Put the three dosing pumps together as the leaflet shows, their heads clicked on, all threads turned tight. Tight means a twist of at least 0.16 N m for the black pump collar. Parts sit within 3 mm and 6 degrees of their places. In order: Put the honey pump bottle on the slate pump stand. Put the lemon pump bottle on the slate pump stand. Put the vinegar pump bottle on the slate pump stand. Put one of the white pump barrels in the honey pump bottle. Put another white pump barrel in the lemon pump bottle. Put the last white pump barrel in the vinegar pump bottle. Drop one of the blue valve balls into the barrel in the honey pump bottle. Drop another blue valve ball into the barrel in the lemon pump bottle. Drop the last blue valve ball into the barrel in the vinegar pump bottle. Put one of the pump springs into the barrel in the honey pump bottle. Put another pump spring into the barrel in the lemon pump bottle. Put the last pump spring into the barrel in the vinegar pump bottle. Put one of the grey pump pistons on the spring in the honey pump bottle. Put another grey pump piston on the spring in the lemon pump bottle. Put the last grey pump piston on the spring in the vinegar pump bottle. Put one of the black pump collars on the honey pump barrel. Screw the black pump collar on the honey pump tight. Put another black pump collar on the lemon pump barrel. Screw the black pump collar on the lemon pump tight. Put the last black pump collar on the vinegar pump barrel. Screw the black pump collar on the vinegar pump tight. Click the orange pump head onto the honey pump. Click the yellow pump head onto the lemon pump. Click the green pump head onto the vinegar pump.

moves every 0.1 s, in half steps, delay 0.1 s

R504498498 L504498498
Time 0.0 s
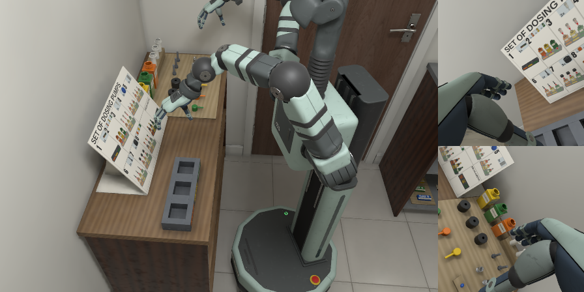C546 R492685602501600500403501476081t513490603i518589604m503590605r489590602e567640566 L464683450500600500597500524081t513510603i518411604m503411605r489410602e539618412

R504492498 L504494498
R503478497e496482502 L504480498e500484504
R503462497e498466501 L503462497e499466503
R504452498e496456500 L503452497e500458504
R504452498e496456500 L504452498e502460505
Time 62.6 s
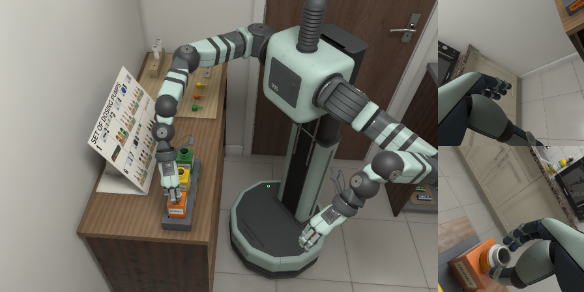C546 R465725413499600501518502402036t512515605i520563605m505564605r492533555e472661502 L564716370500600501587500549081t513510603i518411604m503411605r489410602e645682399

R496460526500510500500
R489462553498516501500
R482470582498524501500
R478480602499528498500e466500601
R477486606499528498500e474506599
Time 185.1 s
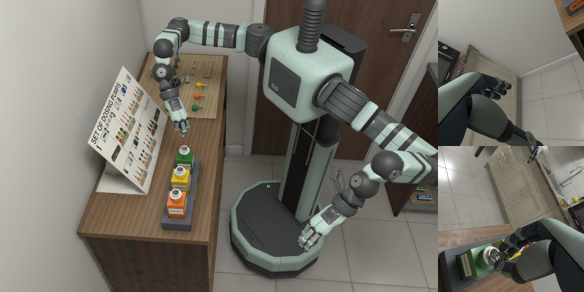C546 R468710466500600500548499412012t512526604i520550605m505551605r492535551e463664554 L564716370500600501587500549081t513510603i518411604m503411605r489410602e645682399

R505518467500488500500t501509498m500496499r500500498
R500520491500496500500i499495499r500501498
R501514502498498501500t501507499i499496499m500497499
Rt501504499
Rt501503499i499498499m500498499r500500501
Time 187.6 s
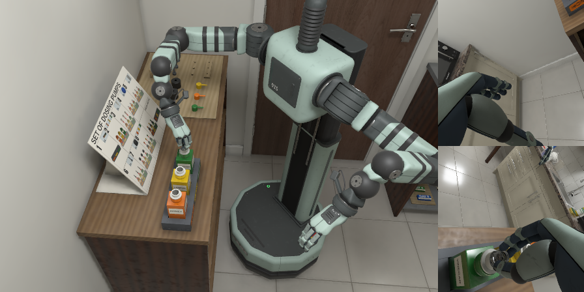C546 R469720461500600500556500417014t513525604i520550606m505551605r492535552e462668544 L564716371500600501587500549081t513510603i518411604m503411605r489410602e645681399

R501502502t501505499i500497499m500498499
R501510502r500501499
R502512504t500502500i500499500m500499500r500500499
Rt500499500i499500500m500500501r500499500
Ri499501500m500501500r500499501
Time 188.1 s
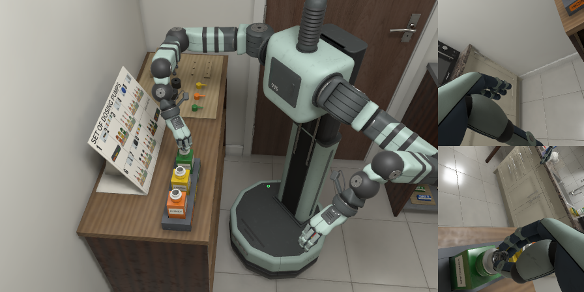C546 R469722460500600500556500417014t512525605i520550606m505551606r492534552e462668544 L564716370500600501587500549081t513510603i518411604m503411605r489410602e645681399

Rt500499500i500501500m500501500
Rt500499500i500502500m500502500
Rt500498500m500502500
Rt500495500i500505500m500505500
Rt500494500i500508500m500507500r500500501
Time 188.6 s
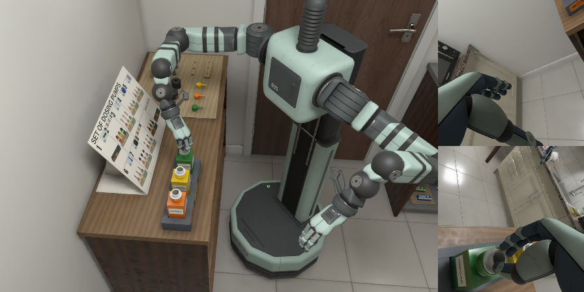C546 R469722460500600500556500417018t512523605i520552606m505553606r492533553e462668544 L564716371500600501587500549081t513510603i518411604m503411605r489410602e645681399

Rt500497500r500500502
hold
Rr500500502
hold
R501492502
R501480502
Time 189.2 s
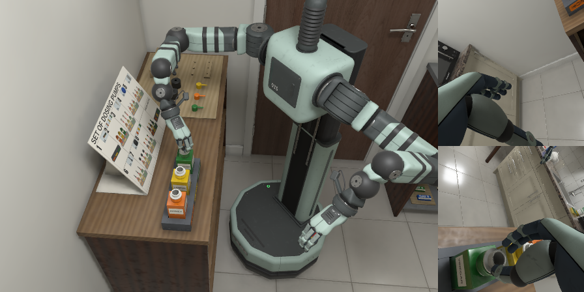C546 R469722461500600500556500417029t512519605i520560606m505560606r492533555e462668544 L564716371500600501587500549081t513510603i518411604m503411605r489410602e645681399

R499470513500506500500
R498466536500514500500
R494468564500522500500t500501500i500499500m500499500
R489474588500528500500
R488482602499532498500e531506604
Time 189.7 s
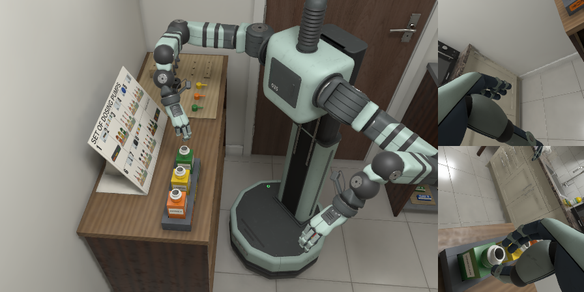C546 R468714470499600500545500410028t512519605i520560606m505560606r492533555e463665553 L564716370500600501587500549081t513510603i518411604m503411605r489410602e645681399

R488490606499532498500
R486496607500530500500
R486498605500530500500
R486502605500532500500
R486506605500532500500
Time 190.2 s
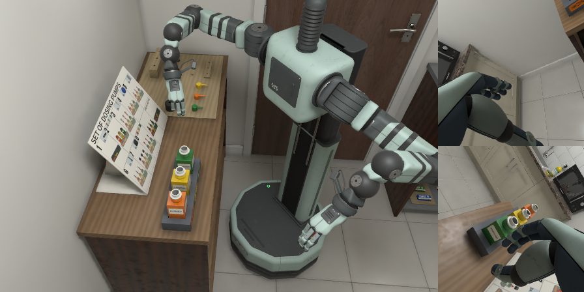C546 R464712499500600499516499401027t512520605i520559606m505559606r492533555e475666583 L564716371500600501587500549081t513510603i518411604m503411605r489410602e645681399

R486506605500530500500t500501500i500499500
R486508605502530499500
R486510605502530499500
R485512603500530500500
R485512603500530500500m500499500e581488538
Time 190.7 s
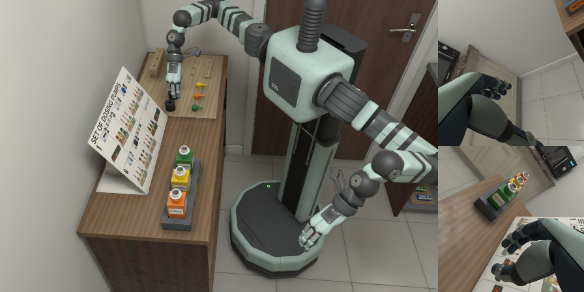C546 R459715528500600500486500401026t512520605i520558606m505559606r492533555e498665603 L564716371500600501587500549081t513510603i518411604m503411605r489410602e645681399

R485514603500530500500
R486514605500530500500
R485516603500530500500
R485518603502530499500
R485520603502530499500
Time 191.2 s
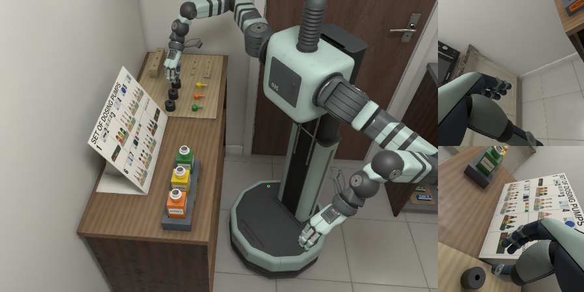C546 R454719556500600499458499409026t512520605i520558606m505558606r492533555e518663612 L564716371500600501587500549081t513510603i518411604m503411605r489410602e645681399

R485520603501530502500
R487520602501530502500
R487522602500528500500
R486524601502528499500
R488526600502528499500
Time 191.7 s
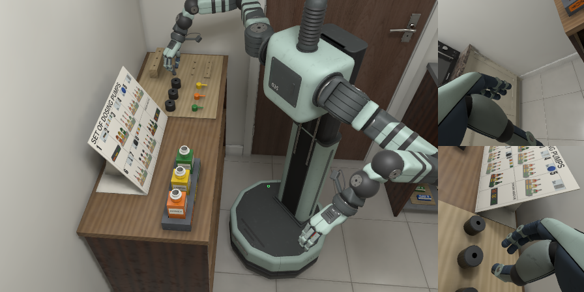C546 R449725584500600500435500424026t512520605i520558606m505558606r492533555e528662613 L564716371500600501587500549081t513510603i518411604m503411605r489410602e645681399

R488528600500528500500
R488532600501528502500
R489534597503528501500
R491534587502526499500
R491536574500524500500
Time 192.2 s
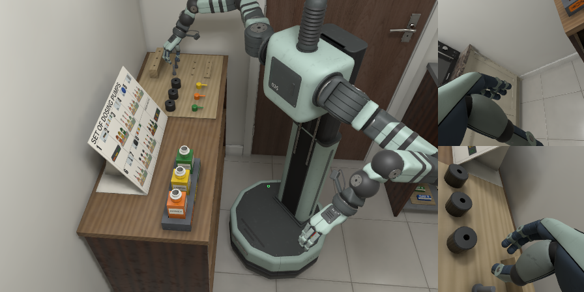C546 R445734611500600500417500444026t512520605i520558606m505558606r492533555e527664613 L564716371500600501587500549081t513510603i518411604m503411605r489410602e645681399

R494536551501518502500
R499530522503510501500
R502520505
hold
hold
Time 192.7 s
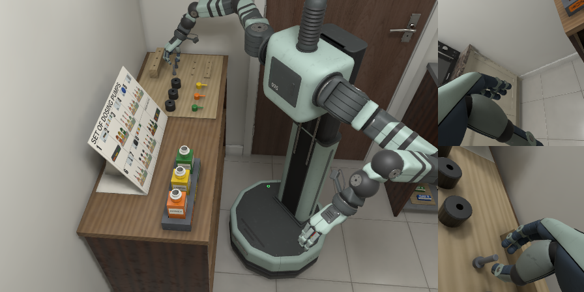C546 R444742621500600500411500454026t512520605i520558606m505558606r492533555e524667613 L564716371500600500587500549081t513510603i518411604m503411605r489410602e645681399

hold
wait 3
R501500497
hold
R501498497
hold
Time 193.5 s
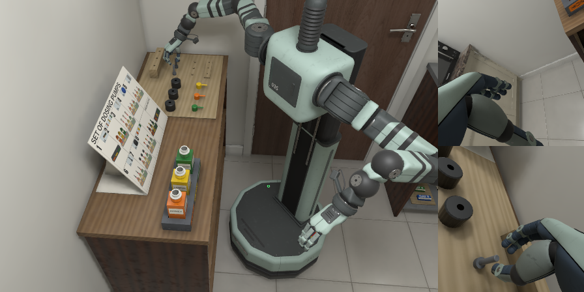C546 R444742620500600501411500454026t512520605i520558606m505558606r492533555e525667613 L564716371500600500587500549081t513510603i518411604m503411605r489410602e645681399

hold
R502514499
R502530499
R500534500
R500530500
R502516499
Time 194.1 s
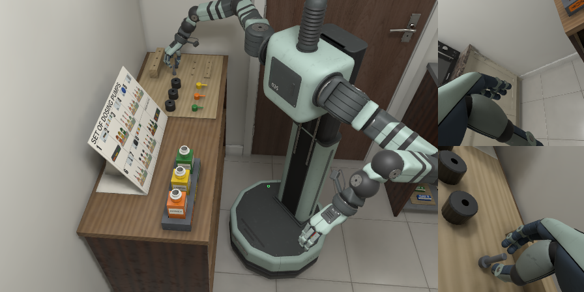C546 R444747620500600501411500454026t512520605i520558606m505558606r492533555e523669613 L564716371500600500587500549081t513510603i518411604m503411605r489410602e645681399

R502504499
hold
Rt500502500i500497500m500497500
Rt500505500i500493500m500494500
Rt500505500
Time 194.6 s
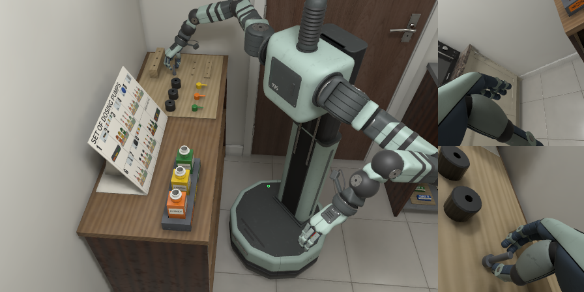C546 R444749620500600501411500454023t512521605i520557606m505557606r492533555e523670613 L564716371500600500587500549081t513510603i518411604m503411605r489410602e645681399

Rt500505500i500493500m500494500
Rt500505500i500495500m500494500
Rt500505500
Rt500502500i500498499m500498499
Rt501505498i499497498m500497498r500500499
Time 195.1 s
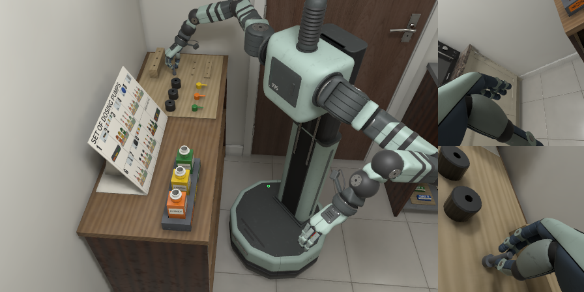C546 R444749620500600501411500454007t513529605i520548606m505548606r492533555e523670613 L564716371500600500587500549081t513510603i518411604m503411605r489410602e645681399

R500498500t500502500i500500499m500500499r500501500
R500492500t500501500
R502484499t500504499i500498500m500498499r500500499
R502482499t500505498r500500497
R502482499t500503499
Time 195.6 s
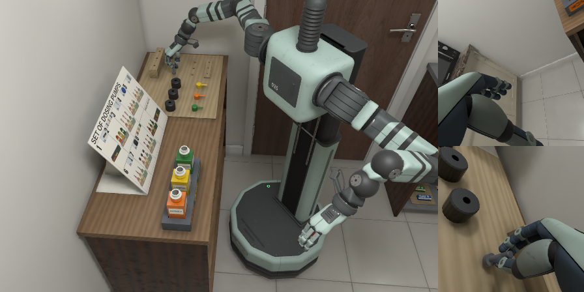C546 R444747620500600501411500454005t513531604i520547605m506548605r492534555e523670613 L564716371500600500587500549081t513510603i518411604m503411605r489410602e645681399

hold
R502496499r500501498
R500498500
hold
R500496500
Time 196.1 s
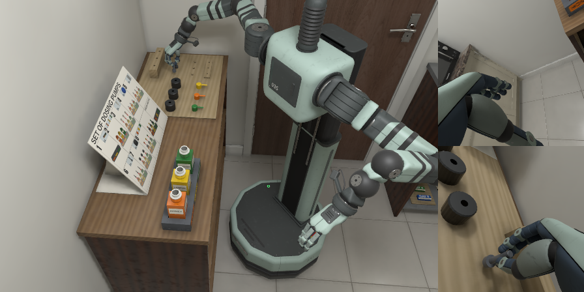C546 R444746620500600501411500454004t513530604i520547605m506547605r492535551e524669613 L564716371500600500587500549081t513510603i518411604m503411605r489410602e645681399

R500486496500498500500
R503472488500496500500
R507460462500490500500t500504499
R507452431500484500500
R508454411499480498500
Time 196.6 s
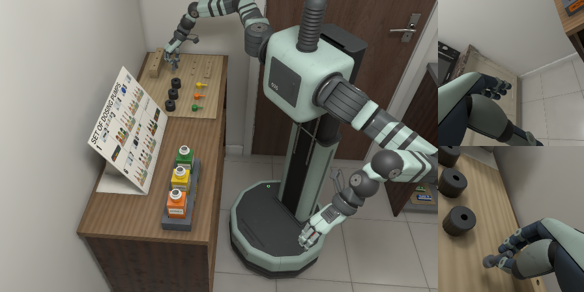C546 R445739614500600501414500449004t513530604i520547605m506547605r492535551e526666613 L564716371500600500587500549081t513510603i518411604m503411605r489410602e645681399

R508460400497480499500r500500499
R506464396498480501500t501504499i499498499m499497499e510500502
R505466395500478500500e498504501
R505468395499478498500
R505470393499480498500
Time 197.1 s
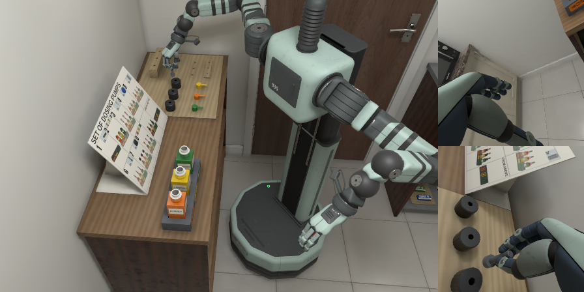C546 R447728587500600501426501433004t513531604i519546605m505547605r492535550e529664613 L564716371500600500587500549081t513510603i518411604m503411605r489410602e645682399

R505472393499480498500
R505474395497480499500t500505499m500499500
R505474395497480499500
R505474393499480498500
R503474394500482500500
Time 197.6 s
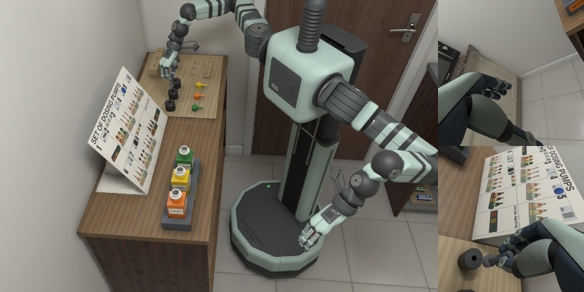C546 R449721557501600500440501420004t513531604i519547605m505547605r492535550e519664612 L564716371500600500587500549081t513510603i518411604m503411605r489410602e645682399

R505474393498482501500
R505476393497482499500t500503499m500498499
R505476395499482498500
R507476394499482498500t499502499r500500501
R506476392498482501500i500498500
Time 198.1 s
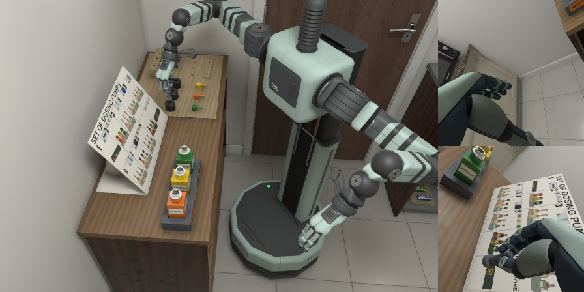C546 R450715527502600500455501411004t513531604i519547605m505547605r492535550e500665604 L564716371500600500587500549081t513510603i518411604m503411605r489410602e645682399

R507478394498482501500t500503499
R510478395499482498500t500505498i500498499
R509478393499482498500r500500499
R509480393500482500500t500504499i500498499
R510480395498484501500m500497499
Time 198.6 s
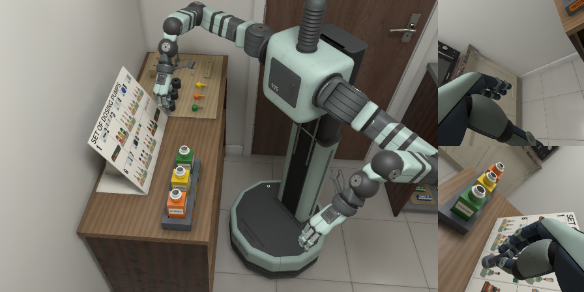C546 R452709497503600500471501404003t512531604i520546605m505547605r492535550e478664586 L564716371500600501587500549081t513510603i518411604m503411605r489410602e645682399

R510480395498484501500e448494407
R512480394498484501500t501504499e454496402
R512484394499484498500t501503499m500498499e462492401
R513484396500484500500e472486399
R514486395498484501500t500503499e482486392
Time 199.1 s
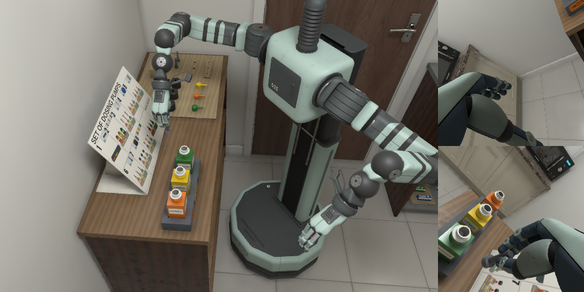C546 R455704468504600500486501401003t512531604i520546605m505547605r492535550e465661559 L564716371500600501587500549081t513510603i518411604m503411605r489410602e645682399

R516486394498484501500r500500501e490484395
R517488396498484501500e498486393
R517490396498486501500
R519492395497486499500t500504499
R522498396498486501500i499498499r500500499
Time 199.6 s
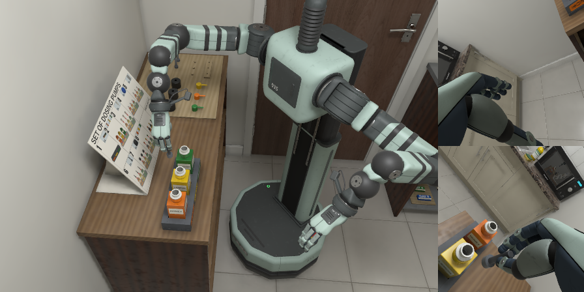C546 R459701438504600500501500400003t512531604i520546605m505547605r492535551e463657530 L564716370500600501587500549081t513510603i518411604m503411605r489410602e645682399

R521504401498486501500
R521514414498486501500
R518526433498490501500
R510530463498494501500
R502526490e507522482
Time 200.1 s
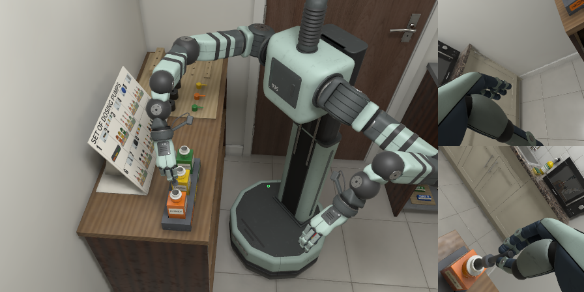C546 R465706414505600500513500401003t512531604i520546604m505547605r492535550e472654504 L565716370500600501587500549081t513510603i518411604m503411605r489410602e645682399

R500514504
R501504506
hold
hold
R503498501
